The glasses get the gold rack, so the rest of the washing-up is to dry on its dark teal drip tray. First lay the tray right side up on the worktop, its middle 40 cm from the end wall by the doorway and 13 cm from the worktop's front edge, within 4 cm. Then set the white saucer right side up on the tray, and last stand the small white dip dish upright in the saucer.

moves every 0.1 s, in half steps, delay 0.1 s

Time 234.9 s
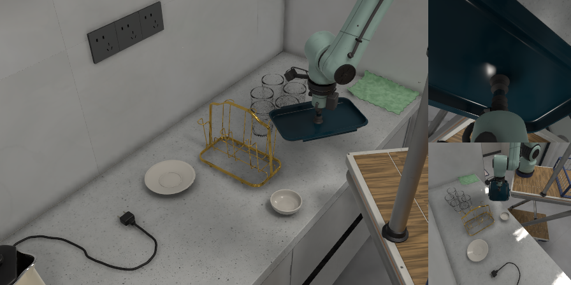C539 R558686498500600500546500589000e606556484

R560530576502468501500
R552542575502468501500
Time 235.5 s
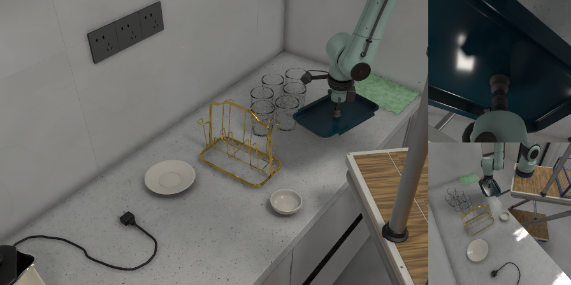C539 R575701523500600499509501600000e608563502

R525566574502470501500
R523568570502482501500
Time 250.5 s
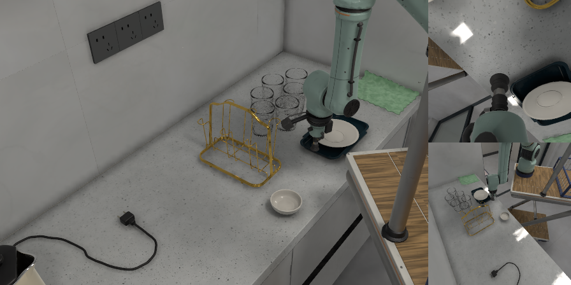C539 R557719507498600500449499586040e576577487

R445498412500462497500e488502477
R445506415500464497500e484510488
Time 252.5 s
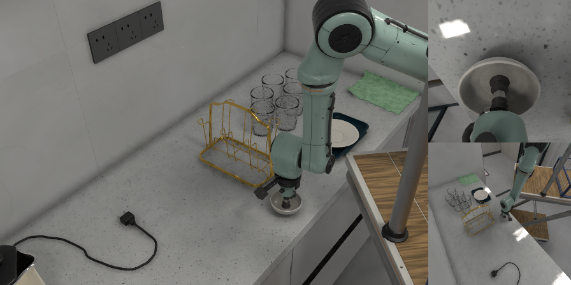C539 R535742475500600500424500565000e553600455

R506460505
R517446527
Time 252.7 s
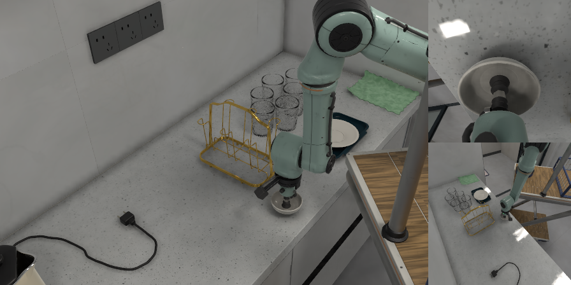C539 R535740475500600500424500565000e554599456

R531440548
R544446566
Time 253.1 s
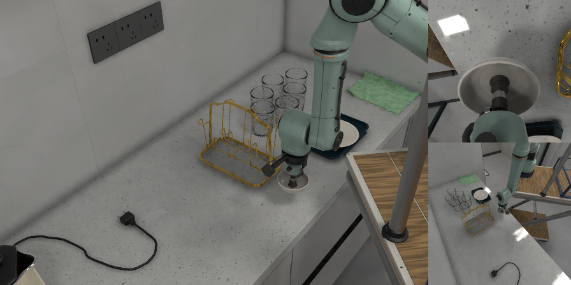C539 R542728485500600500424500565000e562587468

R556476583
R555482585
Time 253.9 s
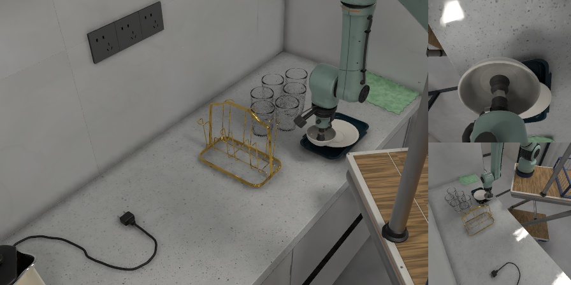C539 R566721524500600500424500565000e579580497

R555510585
R553524581
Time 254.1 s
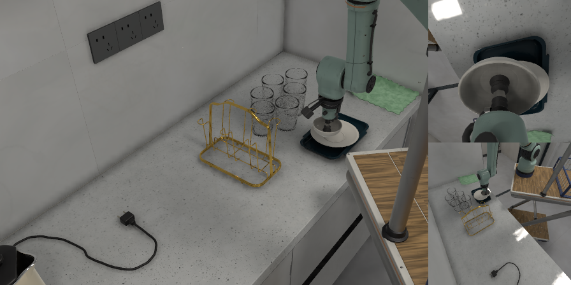C539 R572721533500600500424500565000e582581502

R547534573
R531538551
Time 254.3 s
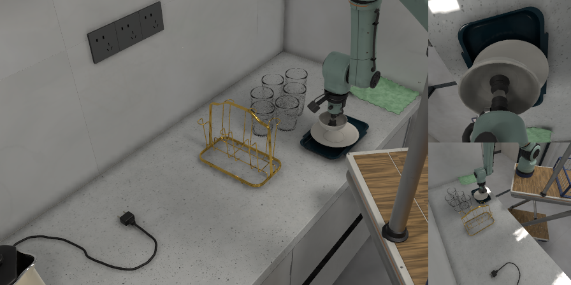C539 R578723542500600499424500565000e583584509

R516538525
R507522508
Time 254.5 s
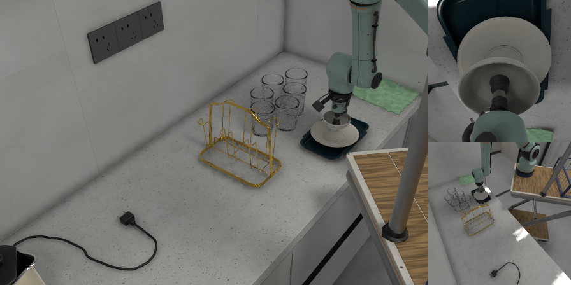C539 R582728548500600499424500565000e585589515

R502506501
hold
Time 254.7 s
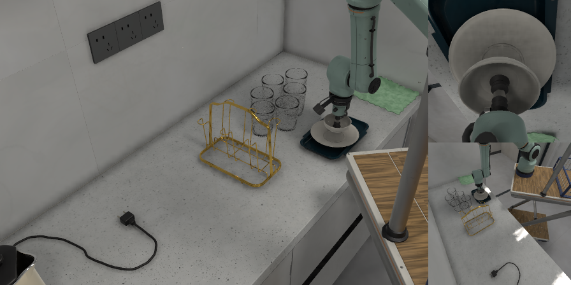C539 R583731550500600499424500565000e585591518

hold
hold
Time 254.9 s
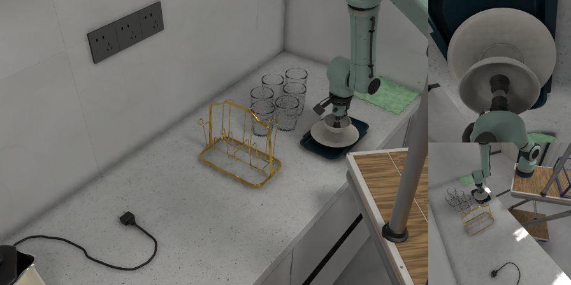C539 R583731550500600500424500565000e585592518

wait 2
R498498499
hold
R498498499
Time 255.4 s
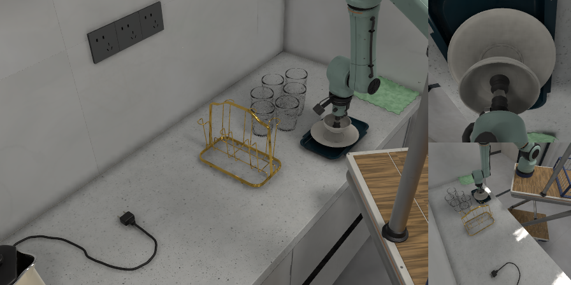C539 R583731550500600500424500565000e585592517

hold
hold
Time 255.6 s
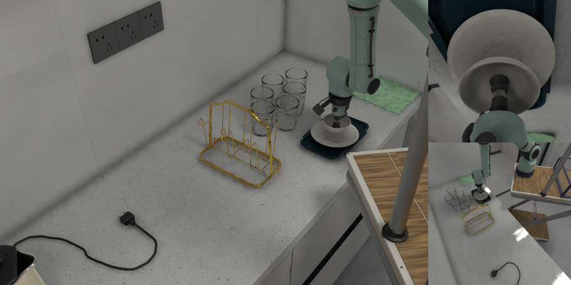C539 R583731550500600500424500565000e585592517

R498514499
R498532499
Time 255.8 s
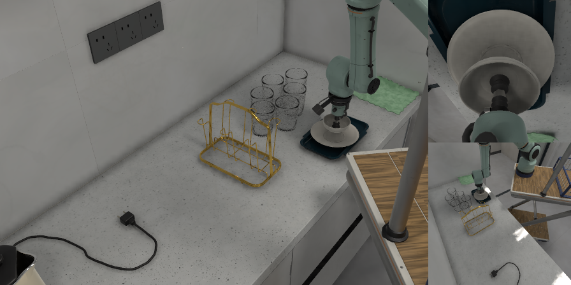C539 R583731550500600500424500565000e585592517

R498534499
R498528499
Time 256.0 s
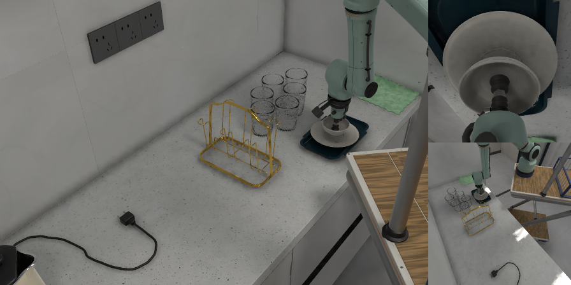C539 R582735550500600499424500565000e583595519

R498518499
R500510500501500498530
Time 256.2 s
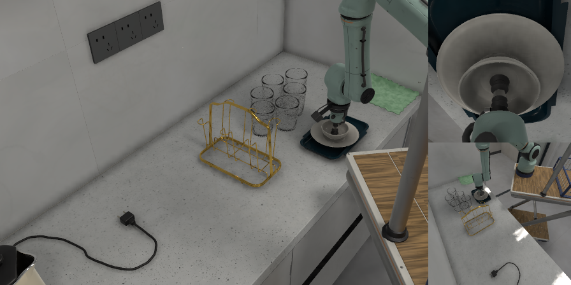C539 R582738550500600499424500565000e581598519

R501508498500500500500
hold
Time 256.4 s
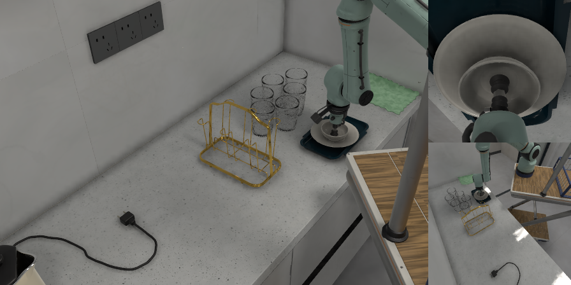C539 R582739550500600500424500565000e580599519

R501506498500500500500
hold
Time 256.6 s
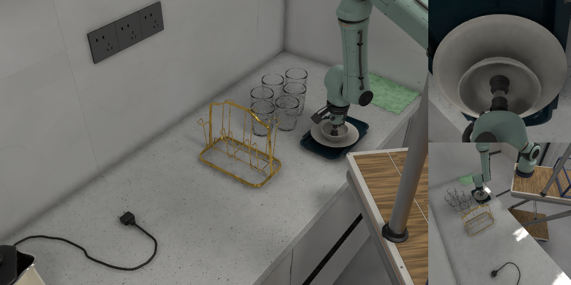C539 R582740550500600500424500565040e579600519

hold
hold
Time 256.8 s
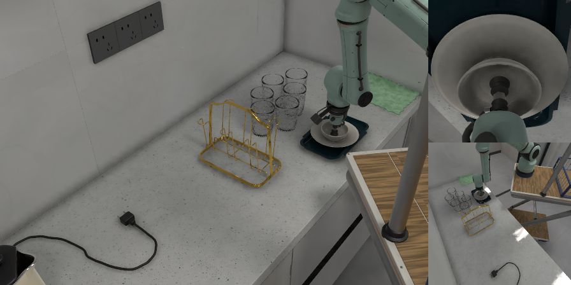C539 R582740550500600500424500565040e579600518

hold
R500478497
R500454497e536454500
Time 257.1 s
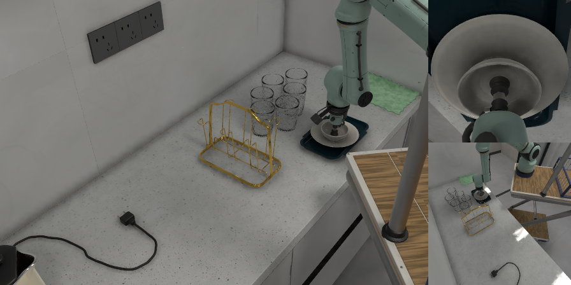C539 R582739550500600500424500565040e579600518

R501430498e535438482
R505412497e524430458
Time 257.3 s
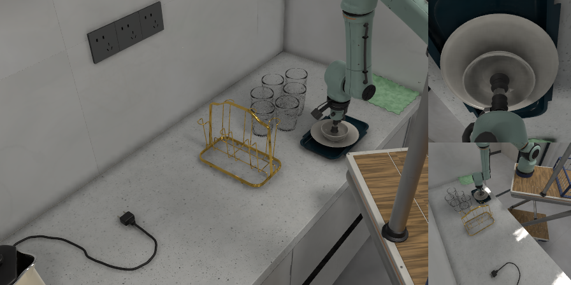C539 R582733550500600500424500565040e582595518

R512406489
R514410486
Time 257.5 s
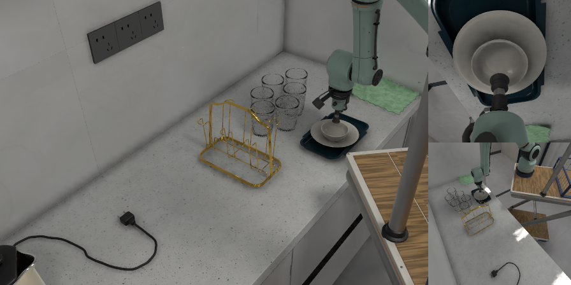C539 R582723550500600500424500565040e585587514

R513426487
R510448490
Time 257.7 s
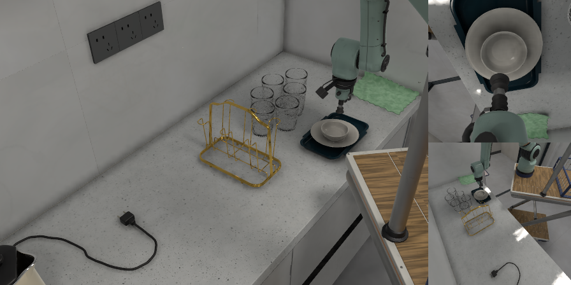C539 R584714548500600500424500565040e586580506

R505472494
hold
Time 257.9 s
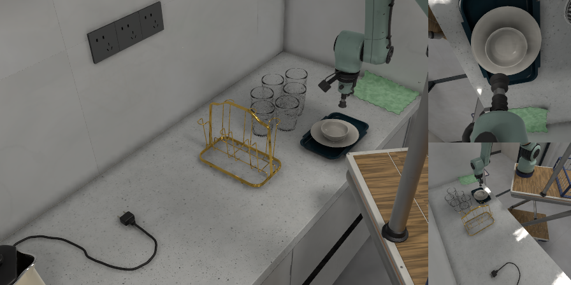C539 R585709547500600500424500565040e587576502

hold
hold
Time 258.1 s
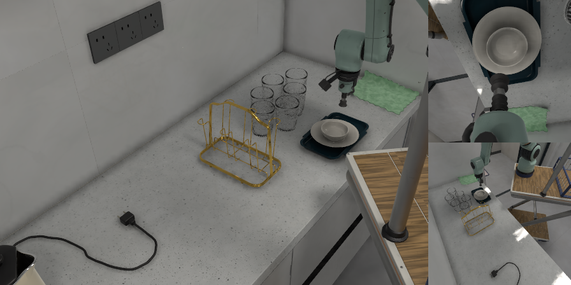C539 R585709547500600500424500565040e587575501

hold
hold
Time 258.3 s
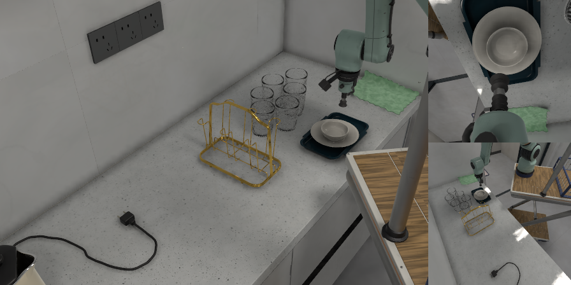C539 R585709547500600500424500565040e587575501

hold
hold
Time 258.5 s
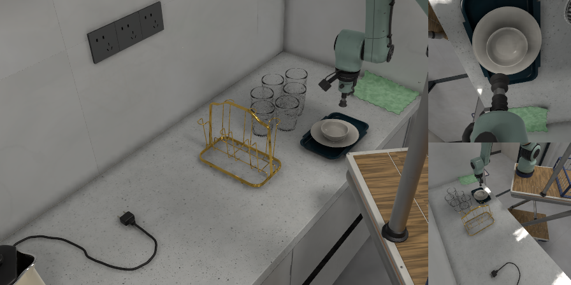C539 R585709547500600500424500565040e587575501

hold
hold
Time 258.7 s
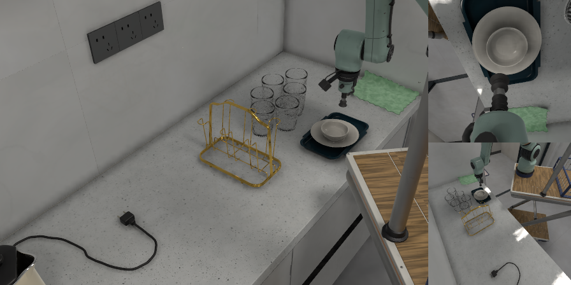C539 R585709547500600500424500565040e587575501

done
